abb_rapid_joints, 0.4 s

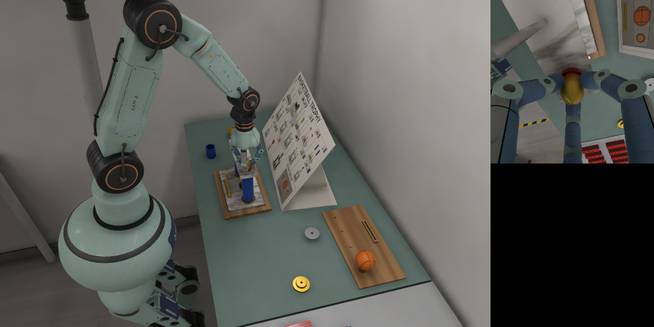R joints -18 15 127 -4 32 73, 347 117 199, 0 0 -100, 63 -78 0, 20, tips 0 -18 145, 17 8 145, -14 10 145. Torso joints 291. Base. Camera 173 -779 1010, 14 73 -66, 97 -22 -4
MoveAbsJ [-18.2,14.9,126.7,-4.1,32.3,72.8], vmax, fine, tool0;
g_MoveTo 20.0;
Set_thumb [0.0,-18.3,145.0];
Set_index [16.8,7.7,145.1];
Set_middle [-14.1,9.7,145.0];
Set_torso [291.3];
Set_base [0.0,0.0,0.0];

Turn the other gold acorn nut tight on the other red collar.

MoveAbsJ [-18.2,14.9,126.7,-4.1,32.3,73.2], vmax, fine, tool0;
g_MoveTo 23.9;
Set_thumb [0.0,-20.3,145.0];
Set_index [18.8,8.7,145.2];
Set_middle [-16.1,10.7,145.0];
Set_base [0.0,0.1,0.0];
